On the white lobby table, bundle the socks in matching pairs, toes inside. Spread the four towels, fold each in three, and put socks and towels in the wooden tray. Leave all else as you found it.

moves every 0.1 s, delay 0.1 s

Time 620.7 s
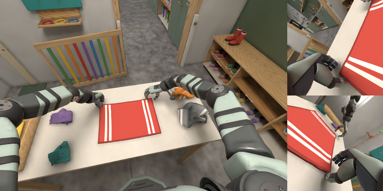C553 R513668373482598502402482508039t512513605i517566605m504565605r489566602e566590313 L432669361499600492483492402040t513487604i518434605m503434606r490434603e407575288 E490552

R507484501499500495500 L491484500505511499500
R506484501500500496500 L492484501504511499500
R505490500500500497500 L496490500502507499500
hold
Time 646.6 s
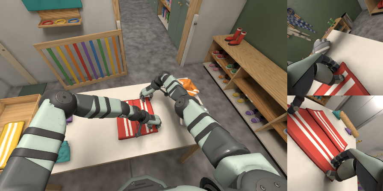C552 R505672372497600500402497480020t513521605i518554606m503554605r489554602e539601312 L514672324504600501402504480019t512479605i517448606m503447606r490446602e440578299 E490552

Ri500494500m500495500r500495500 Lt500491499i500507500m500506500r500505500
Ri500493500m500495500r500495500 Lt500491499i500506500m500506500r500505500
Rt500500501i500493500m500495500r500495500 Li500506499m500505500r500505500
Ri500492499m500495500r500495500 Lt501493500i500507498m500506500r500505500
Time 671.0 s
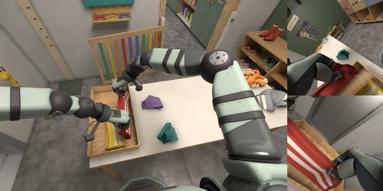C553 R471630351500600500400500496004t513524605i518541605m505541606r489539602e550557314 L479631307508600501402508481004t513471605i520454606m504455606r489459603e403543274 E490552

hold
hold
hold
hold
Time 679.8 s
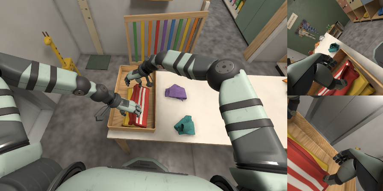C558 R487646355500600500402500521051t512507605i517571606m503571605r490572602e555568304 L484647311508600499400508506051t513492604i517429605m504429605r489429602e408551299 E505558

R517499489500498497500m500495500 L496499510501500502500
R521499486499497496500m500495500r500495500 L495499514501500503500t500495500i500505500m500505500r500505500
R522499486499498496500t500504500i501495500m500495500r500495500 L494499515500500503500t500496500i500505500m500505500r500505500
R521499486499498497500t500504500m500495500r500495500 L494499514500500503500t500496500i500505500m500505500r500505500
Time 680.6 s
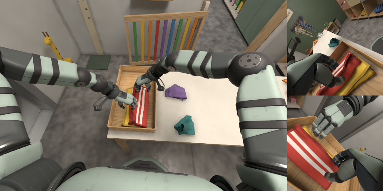C558 R501646346508600499401509515033t513516605i518562606m503560605r490561602e565561302 L479646321501600500400501507031t513483604i517440605m504440605r489440602e410549300 E505558

R505507488500498496500t500505500i500493500m500495500r500495500 L498507510t500496500i500504500m500505500r500505500
R500510488499498497500t500505500i500493500m500495500r500495500 L498510509t500496500i500504500m500505500r500505500
R499510488499497497500t500505500i500493500m500495500r500495500e496507502 L498510509t500496500i500504500m500505500r500505500
R500510489500498496500t500505500i500493500m500495500r500495500 L499510509t500496500i500504500m500505500r500505500
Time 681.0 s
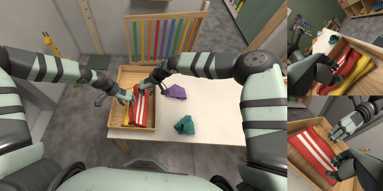C558 R504648341514599499402514511020t513521605i518554606m503554605r490555602e567559302 L478649326500600500400500506021t513479604i517445605m504446605r489446602e412550301 E505558

R500509489500498496500t500505500i500493500m500495500r500495500 L500509510t500496500i500504500m500505500r500505500
R500509488500498497500t500506500i500493500m500494500r500495500 L500509509t499496500i500504500m500505500r500505500
R500510489500497497500t500506500i500494499m500494500r500495500 L500510509t499496500i500504500m500505500r500505500
R500512493t500506500m500494500r500495500 L500511505t500496500i500504500m500505500r500505500
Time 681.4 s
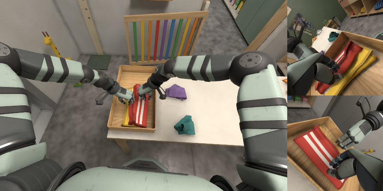C558 R504653337519598499402519508006t513528605i518545606m503547606r490548602e564561302 L477654331500600500400500506010t513474604i517450605m504452605r489452602e415555304 E505558

R500513496t500506499r500495500 L500512501t500495500i500505500m500505500r501505500
R501513498t500506500i500499500 L500513499t500495500i500505500
R501512499t500504499i500499500m500498499 L501513499t500495500i500505500r500502500
R501512499t501512495i499492497m500496498 L501513499t500495500e500514503
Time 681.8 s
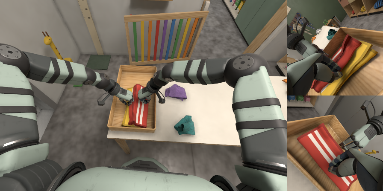C558 R504658335521598499402521506000t513533605i518543605m503542606r490543603e563563303 L477659332500600500400500506000t513469604i517455605m504457605r490457602e416558305 E505558

R500512499t502519492i498488495m501495497 L500512499t500495500i500505499m500503500r500502500e501513503
R500508499t503524488i498485493m501494496 L500507499t500495500i500505498m500504500r500504500
Rt502514494i500490496m500497498 Lt500494500
Rt504522490i500484493m500493497r500496500 Lt500493498i500502499m500501499
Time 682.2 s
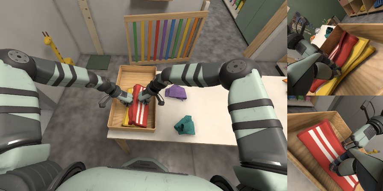C559 R504663335521598499402521506000t512537603i516542605m504540605r490542602e562567303 L477664332500600500400500506000t512466605i518458605m504459606r489460602e416562306 E505558

Rt504525486i498482491m500491496 Lt502485494i499507497m500504497
Rm501491496 Lt503474489i498515494m501508496
Lt504468484i497520491m501511495
Rm499490495
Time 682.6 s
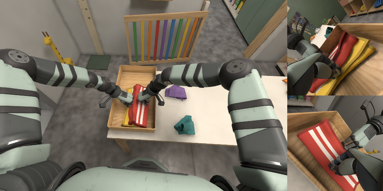C558 R504663335521598499402521506000t512540603i518539605m505540605r490539603e562567303 L477664332500600500400500506000t512462605i518457606m504460605r489462602e416562306 E505558

Lm499510494
Rt505523487i498485492
hold
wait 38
R501501499 L501501499
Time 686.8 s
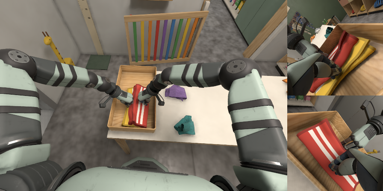C558 R504663335521598499402521506000t511540603i518539604m503540605r490538602e562567303 L477664332500600500400500506000t511460604i518461605m504461606r489462602e416562306 E505558

R501503499 L502503499
R501504499 L502504499
R500504499 L502504499
R500504499 L502504499
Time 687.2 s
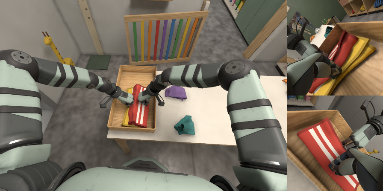C558 R504665335521598499402521506000t511540603i518539604m503540605r490538602e562568303 L477665332500600500400500506000t511460604i518461605m504461606r489462602e417563307 E505558

R501504499 L502504499
R501504499 L502504499
R501504499 L502504499
hold
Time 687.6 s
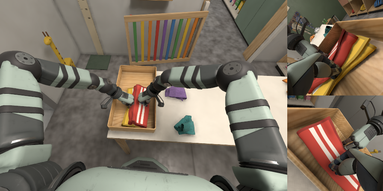C558 R504666336521598499402521506000t511540603i518539604m503540605r490538602e562569304 L478667332500600500400500506000t511460604i518461605m504461605r489462602e418564308 E505558

R501501499 L501502499
hold
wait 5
R502500499499500498500 L497502498500500504500
R503500499499500496500 L494502499500500507500
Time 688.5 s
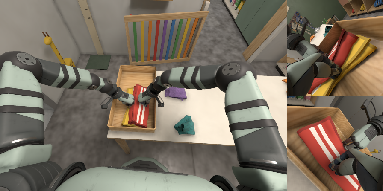C558 R504667336521598499402521506000t511540603i518539604m503540605r490538602e562570304 L478667333500600501400500506000t511460604i518461605m504461605r489462602e418565308 E505558

R503500499500500495500 L491502499500500509500
R503500499500500495500 L490501499500500510500
R504500499500500495500 L490501499500500510500
R504500499500500495500 L490501499501500510500
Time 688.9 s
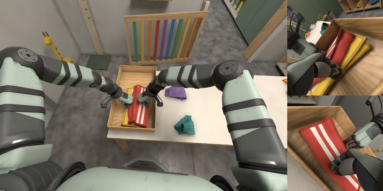C558 R505667335527596498404527506000t511540603i518539604m503540605r490538602e558568304 L475667333489599501401489506000t511459604i518460605m504461606r489462602e421561309 E505558

R503500499500500495500 L491501499501500509500
R503500499500500495500 L492500499501500509500
R503500499500500495500 L493499500500500510500
R504500499500500495500 L493499500500500510500
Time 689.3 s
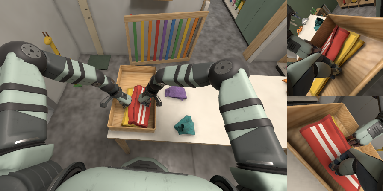C558 R507667335534594498406534506000t511540603i518539604m503540605r490538602e555567304 L471668333476597502403476506000t511459604i518460605m504461606r489462602e425558309 E505558

R505500499500500495500 L494500499501500510500
R504500499500500495500 L494500499501500510500
R504500498499500494500 L494499500501500509500
R504500498499500495500 L494499500501500508500
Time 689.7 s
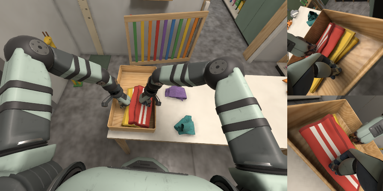C558 R508667335541591498409541506000t511540603i518539604m503540605r490538602e552566304 L467668333462593502408462506000t511459604i518460605m504461606r489462602e432555310 E505558

R503500499500500497500 L496500499500500506500
hold
R501499499
L501499499t501504501i499498501m500497500r500496500
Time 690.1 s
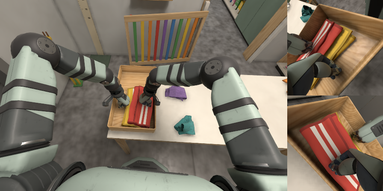C558 R509667335545589497411545506000t511540603i518539604m503540605r490538602e549566304 L465668333455589503411454506000t511459604i518460605m504461606r489462602e435554311 E505558

Lt500504500i500497501m499497500
hold
Lt500501499
Lt501489496i499509497m500506499r500503500
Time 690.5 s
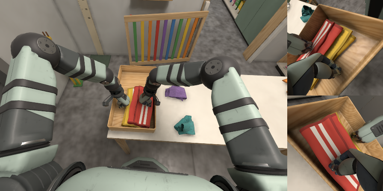C558 R509667335545589497411545506000t511540603i518539604m503540605r490538602e549566304 L465668333455589503411455506000t511463604i519457606m503458605r489459602e435554310 E505558

Lt503478491i498515494m501509497
Lt504470485i497519490m502511495
hold
Lt506473486i499517491
